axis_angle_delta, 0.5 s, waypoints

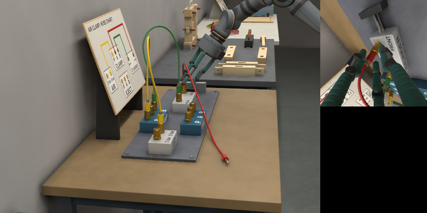R 692 -216 101, 56 18 -81, -76 -28 -59, 36. Base. Camera 393 1828 620, 19 -94 -29, -98 -19 -2

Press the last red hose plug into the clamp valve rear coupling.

position: -4.7 3.4 4.6; rotation: 0.65 0.47 -0.59 3.6
base: 0.0 0.0 0.0
